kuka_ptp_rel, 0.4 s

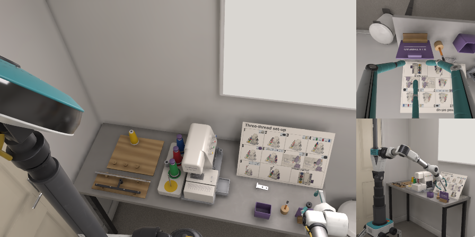R joints 68 115 -100 109 90 -21 -62, 358 -724 913, 60 -7 -79, 48 82 30, 68, tips 0 -40 199, 35 20 200, -35 20 199. Torso joints 402. Base. Camera -278 -298 2281, 63 11 -77, 7 -99 -9

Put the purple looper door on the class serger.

PTP_REL {A1 -0.21, A2 -0.16, A3 -0.08, A4 -0.22, A5 0.30, A6 0.30, A7 -0.28}
